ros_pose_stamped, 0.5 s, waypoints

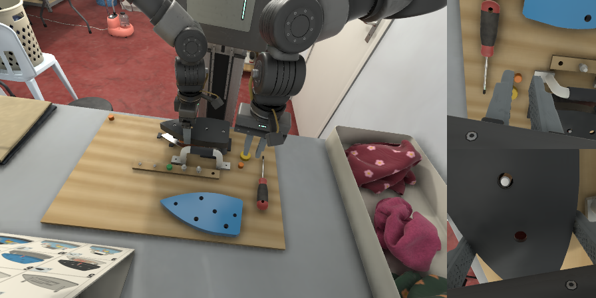R 405 -20 850, 0 0 -100, 99 11 0, 101. L 551 180 964, 0 0 -100, -1 -100 0, 18. Camera 917 126 1367, -66 -3 -75, -17 98 11
right_pose: {position: {x: 0.4053, y: -0.0196, z: 0.8497}, orientation: {x: 0.666, y: 0.746, z: 0.001, w: 0.000}}
right_gripper: {position: 0.1006}
left_pose: {position: {x: 0.5506, y: 0.1797, z: 0.9639}, orientation: {x: 1.000, y: -0.004, z: 0.000, w: 0.002}}
left_gripper: {position: 0.0184}

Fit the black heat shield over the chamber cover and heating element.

right_pose: {position: {x: 0.4063, y: -0.0196, z: 0.8382}, orientation: {x: 0.670, y: 0.743, z: 0.002, w: -0.001}}
right_gripper: {position: 0.0875}
left_pose: {position: {x: 0.5517, y: 0.1795, z: 0.9639}, orientation: {x: 1.000, y: -0.004, z: 0.000, w: -0.002}}
